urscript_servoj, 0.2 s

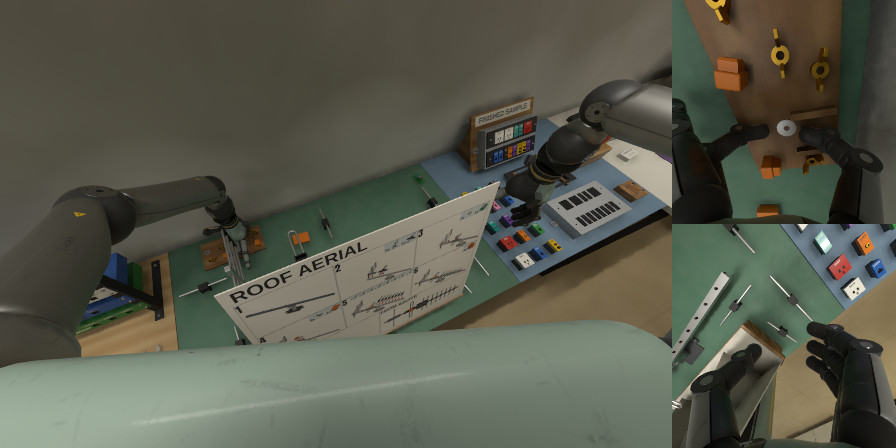R joints 100 73 -112 97 -77 1 -135, 469 -478 283, 0 0 -100, -35 -94 0, 52, tips 0 -35 144, 23 34 146, 0 34 146, -23 34 146. L joints 67 26 -118 49 -48 7 -54, 569 307 9, -2 0 -100, 100 9 -2, 30, tips 0 25 129, 23 -103 129, 0 -23 131, -23 -103 129. Torso joints 932. Base. Camera 124 -6 844, 52 -3 -85, -7 -100 0
servoj([1.7420, 1.2686, -1.9537, 1.6991, -1.3461, 0.0239, -2.3610]) # right
rq_move(150) # right
set_thumb([0.000, -0.035, 0.144]) # right
set_index([0.023, 0.034, 0.146]) # right
set_middle([0.000, 0.034, 0.146]) # right
set_ring([-0.023, 0.034, 0.146]) # right
servoj([1.1685, 0.4522, -2.0619, 0.8608, -0.8405, 0.1253, -0.9394]) # left
rq_move(194) # left
set_thumb([0.000, 0.025, 0.129]) # left
set_index([0.023, -0.103, 0.129]) # left
set_middle([0.000, -0.023, 0.131]) # left
set_ring([-0.023, -0.103, 0.129]) # left
set_torso([0.932])
set_base([0.000, 0.000, 0.0000])

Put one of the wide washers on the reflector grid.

set_index([0.023, 0.033, 0.146]) # right
servoj([1.1641, 0.4486, -2.0631, 0.8508, -0.8364, 0.1283, -0.9420]) # left
rq_move(195) # left
set_ring([-0.023, -0.102, 0.129]) # left
set_base([0.000, 0.000, -0.0003])
